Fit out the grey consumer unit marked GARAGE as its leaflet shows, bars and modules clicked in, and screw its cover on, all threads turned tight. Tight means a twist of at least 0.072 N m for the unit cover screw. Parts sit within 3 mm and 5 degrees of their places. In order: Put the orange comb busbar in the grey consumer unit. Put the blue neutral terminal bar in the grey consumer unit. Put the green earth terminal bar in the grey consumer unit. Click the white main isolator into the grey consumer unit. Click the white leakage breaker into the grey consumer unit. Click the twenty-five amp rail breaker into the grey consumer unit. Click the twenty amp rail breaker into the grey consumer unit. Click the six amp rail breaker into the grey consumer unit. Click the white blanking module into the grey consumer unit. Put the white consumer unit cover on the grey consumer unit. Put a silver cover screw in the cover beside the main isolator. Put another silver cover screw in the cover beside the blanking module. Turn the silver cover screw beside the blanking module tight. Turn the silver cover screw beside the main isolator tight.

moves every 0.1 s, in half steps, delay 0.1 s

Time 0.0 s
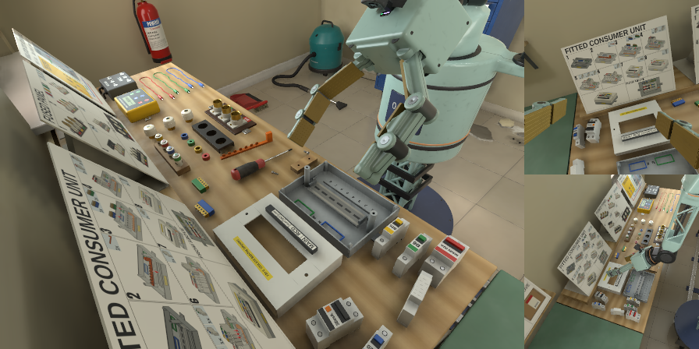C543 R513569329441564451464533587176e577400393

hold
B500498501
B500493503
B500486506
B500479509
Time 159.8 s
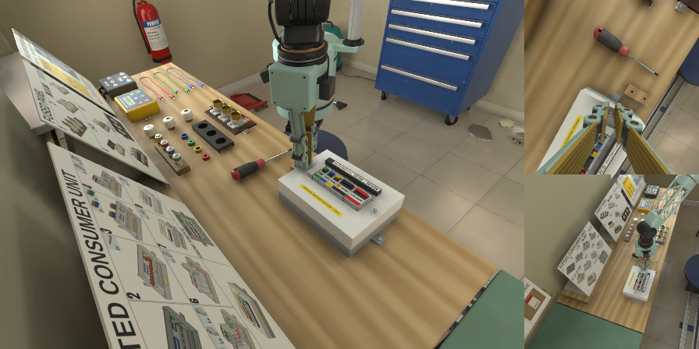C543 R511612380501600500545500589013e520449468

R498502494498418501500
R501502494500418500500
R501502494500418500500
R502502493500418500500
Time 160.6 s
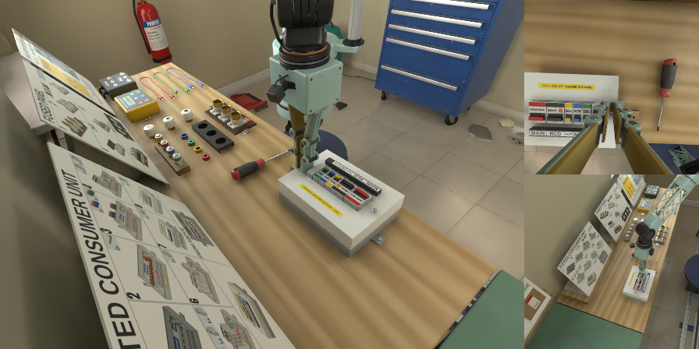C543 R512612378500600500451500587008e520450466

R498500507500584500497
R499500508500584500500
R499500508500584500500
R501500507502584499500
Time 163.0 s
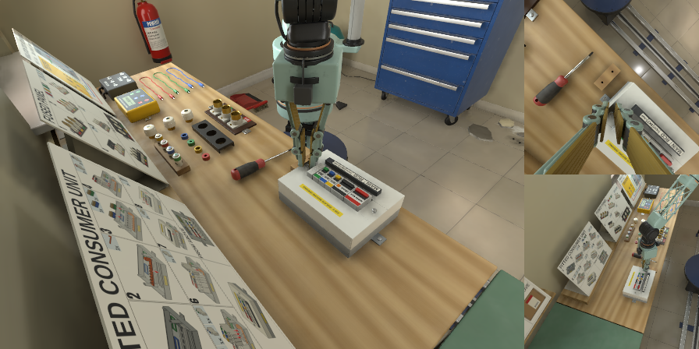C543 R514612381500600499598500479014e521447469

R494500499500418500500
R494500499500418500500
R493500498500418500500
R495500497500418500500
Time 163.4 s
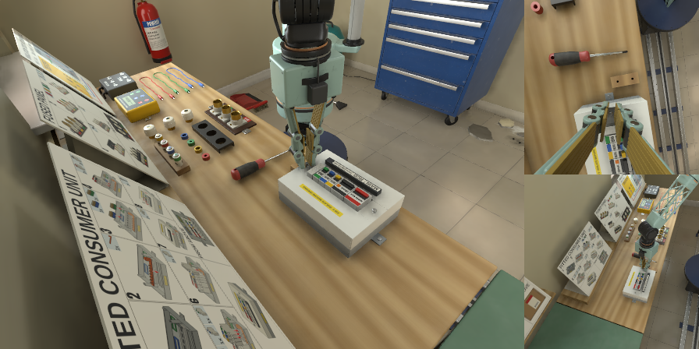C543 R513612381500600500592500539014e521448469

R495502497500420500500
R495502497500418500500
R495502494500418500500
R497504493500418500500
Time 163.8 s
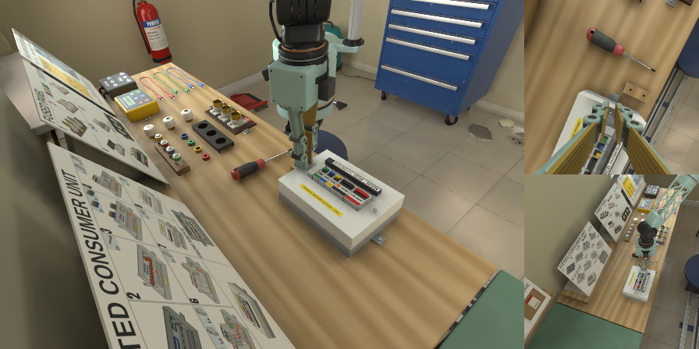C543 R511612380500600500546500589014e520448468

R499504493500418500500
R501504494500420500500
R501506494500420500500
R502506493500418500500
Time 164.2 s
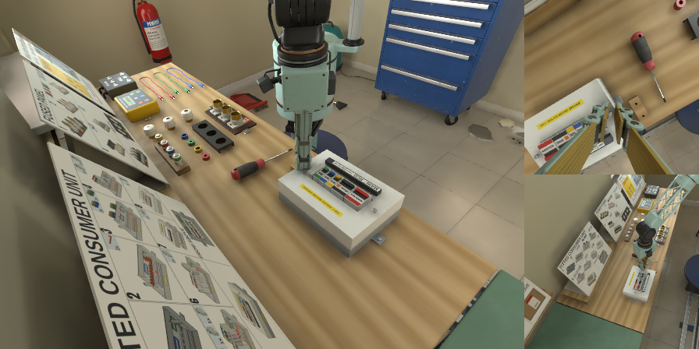C543 R511612379500600500495500600013e520449467

R503506495500416500500
R505506496500434500494
R503506500500494500500
R501506504500552500500
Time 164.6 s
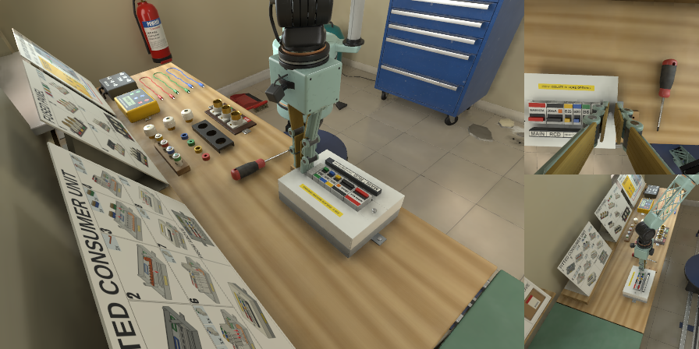C543 R511612378500600500451500587012e520450466

R499506506500578500500
R499504508500584500500
R499504508502586499500
R501504507502586499497
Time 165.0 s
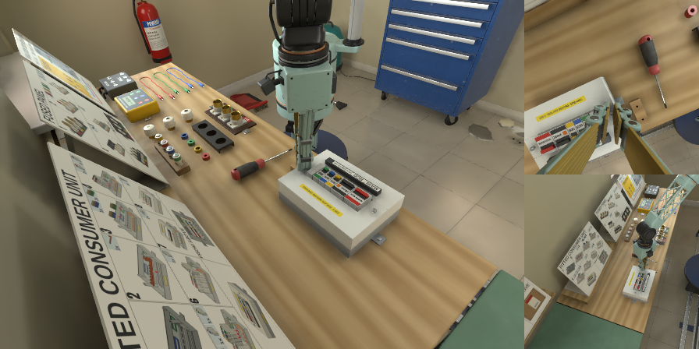C543 R511612379500600499500501600008e520449467

R502504509502584499505
R503504507502584499500
R503504507502584499500
R505504506502584499500
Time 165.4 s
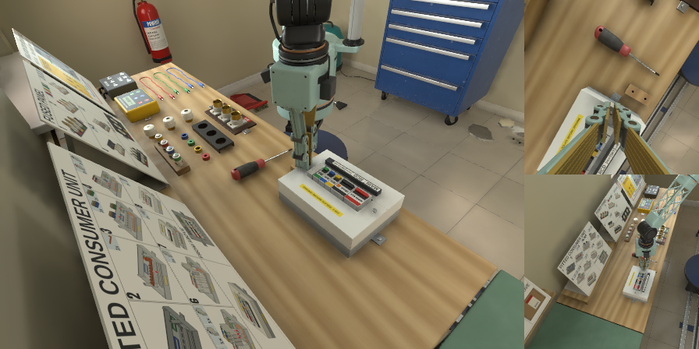C543 R512612380500600499563501577008e520448468

R505504506502584499500
R505504503502584499500
R505504503502584499500
R507504502502584499500
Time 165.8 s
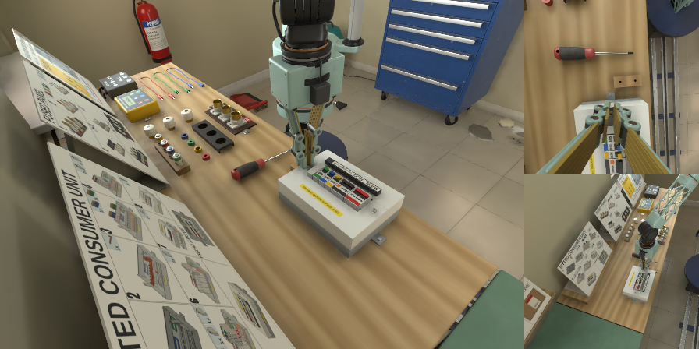C543 R513612381500600500596500527008e521448468

R507504502500584500500
R506504501500584500500
R506504501499584498500
R506504498499584498500
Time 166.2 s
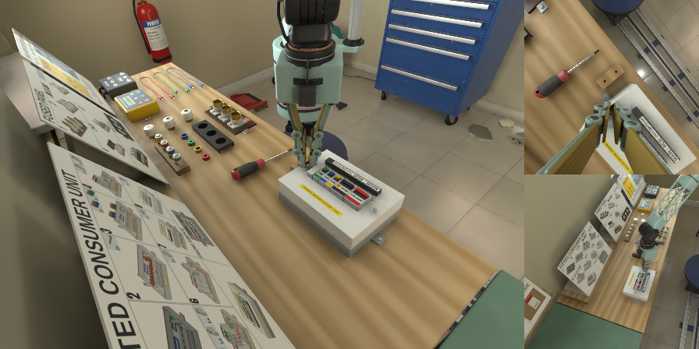C543 R514612381499600500597501474008e522448468

R506504498500584500500
R505504496500582500500
R503504497499558498500
R500504500499526498500
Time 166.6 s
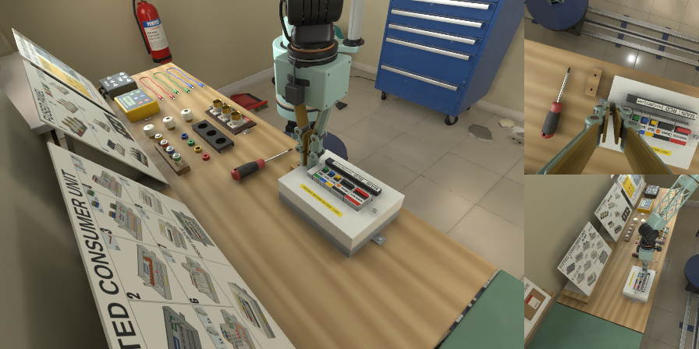C543 R515612380500600500564500423008e522448468

hold
hold
R497502503501468502510
R497500505501434502505
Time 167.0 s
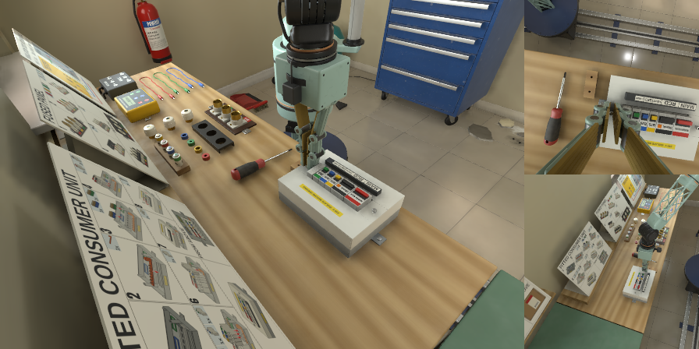C543 R515612380500600500569500428008e522448468

R494498505500418500500
R494498505500418500500
R494500502500418500500
R494500502500418500500
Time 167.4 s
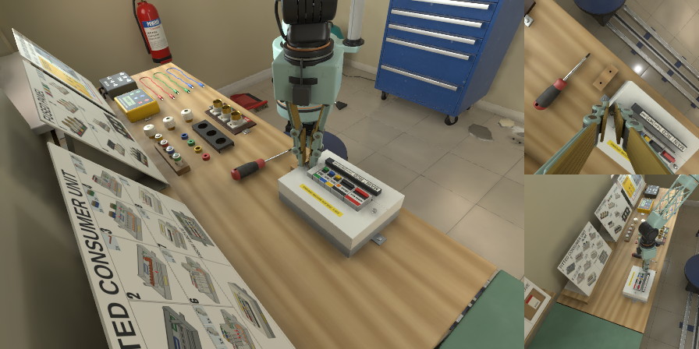C543 R514612381500600500598500480013e521448469

R493500501500418500500
R494500499500418500500
R495500497500418500500
R493500498500418500500
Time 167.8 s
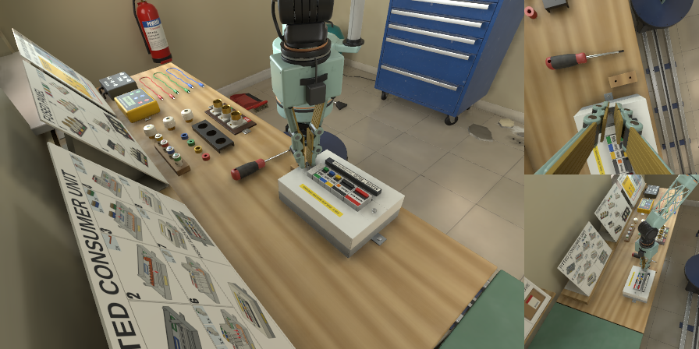C543 R513612381501600500591499541013e520448468

R495500497498418501500
R495500497498420501500
R496500495500418500500
R495502494500418500500
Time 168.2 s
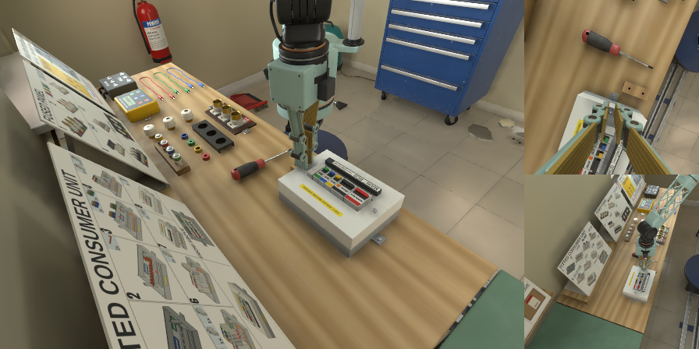C543 R512612380500600500551500586013e520448468

R498502494500420500500
R499500493500420500500
R499502493500418500500
R501500494500418500500
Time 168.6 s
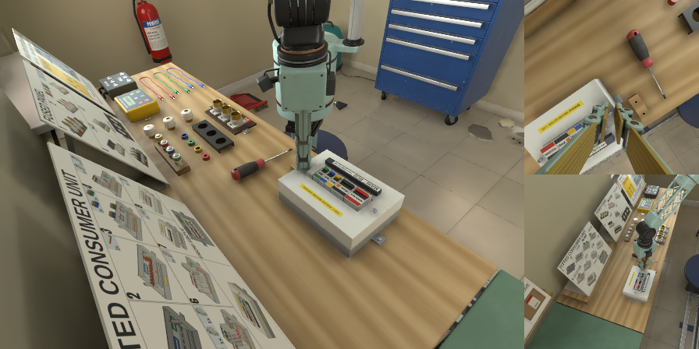C543 R511612379501600500501500600013e520449467

R503500495498418501500
R503502495498420501494
R500500497500468500500
R498500501500532500500
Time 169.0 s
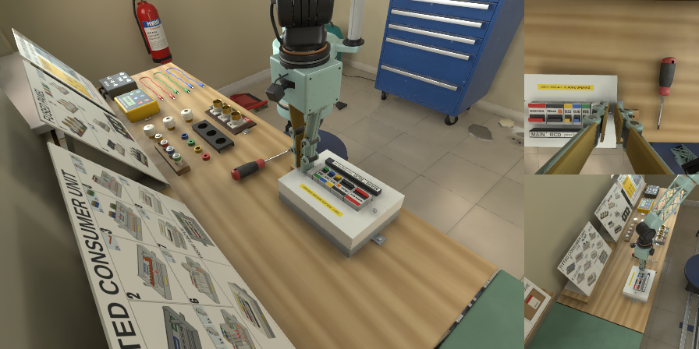C543 R512612378500600500446500584012e520450467

R498500507500572500500
R498500507500584500500
R498500507502586499500
R499500508502584499500
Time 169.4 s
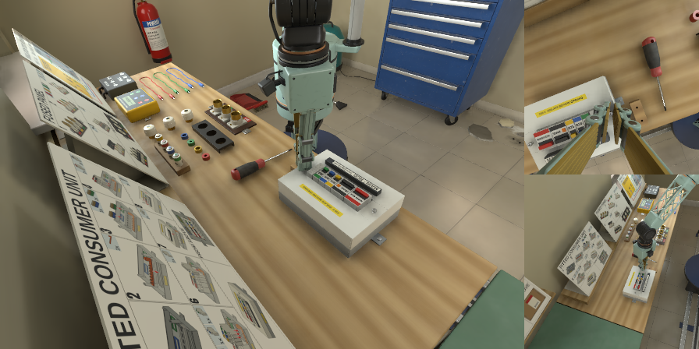C543 R511612379500600500502500600008e520449467

R501500507500582500500
R501500507501582502500
R502500506503582500500
R502500506502582499500
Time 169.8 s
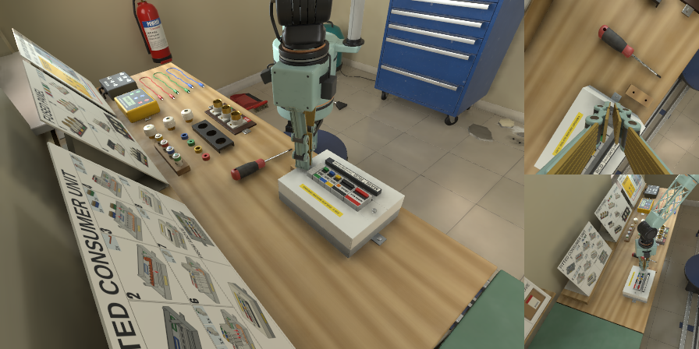C543 R512612380500600499559501580008e520448468

R505500506502582499500
R505500506502582499500
R504500505502582499500
R505500503502582499500
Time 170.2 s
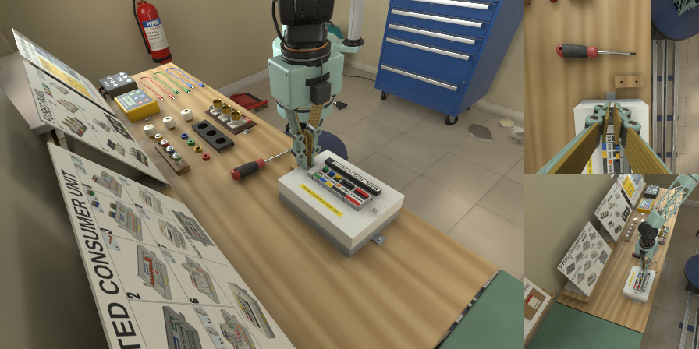C543 R513612381500600499592500539008e521448469

R505500503502582499500
R507500502502582499500
R506500501500580500500
R506500501500582500500
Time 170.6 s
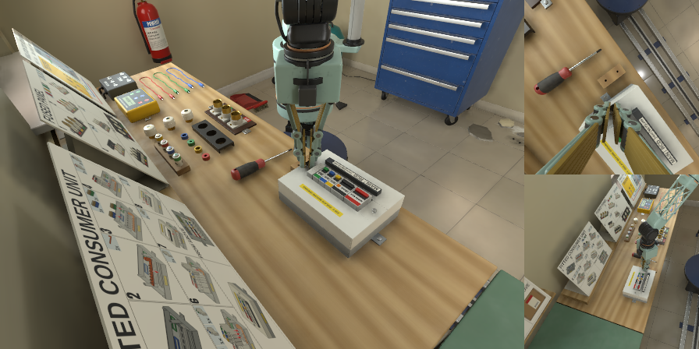C543 R514612381500600500598500479008e521448468

R504500499502582499500
R504500499502582499500
R503500500500552500505
R500500503499488498500
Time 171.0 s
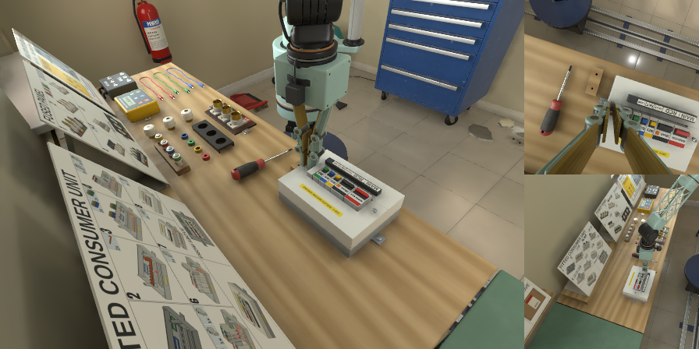C543 R515612380499600500568501427008e522448468

R495498507499436498500
R494500505500418500500
R494500502500418500500
R496500501500418500500
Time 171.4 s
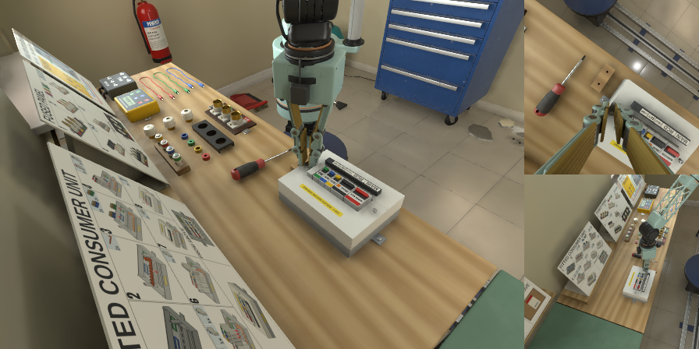C543 R514612381500600499593500464013e522448469

R494500499500418500500
R494500499501418502500
R492502499501418502500
R494500499500418500500
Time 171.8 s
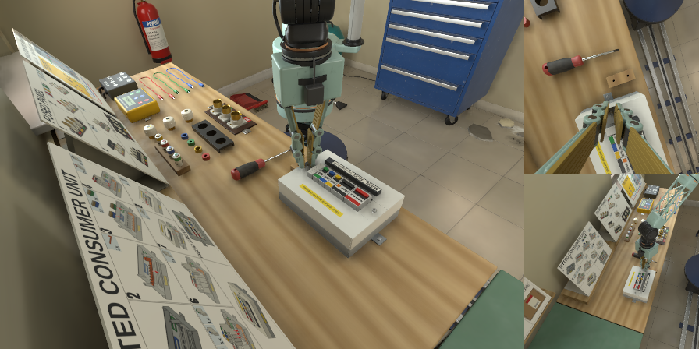C543 R513612381500600500597500524013e521448469

R495500497500418500500
R496500495500418500500
R496500495500418500500
R496500495500418500500
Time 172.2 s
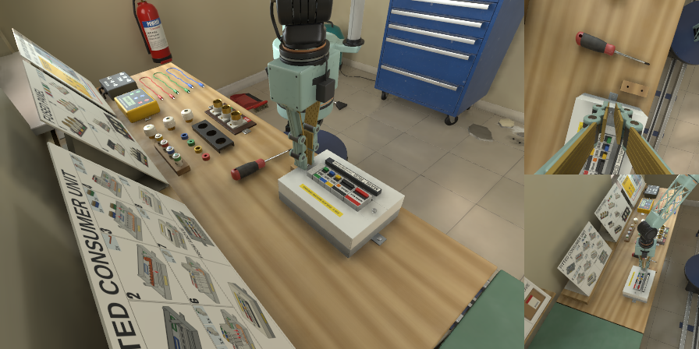C543 R512612381500600500565500576013e520448468

R495500494500418500500
R498502494500418500500
R499500493500420500500
R501500494500418500500
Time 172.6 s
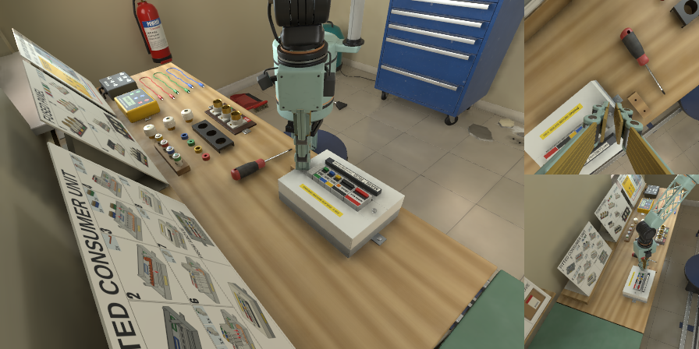C543 R511612379500600500502500600013e520449467

R501500494500418500500
R502500493500418500500
R503500495500426500487
R502500496499456498500
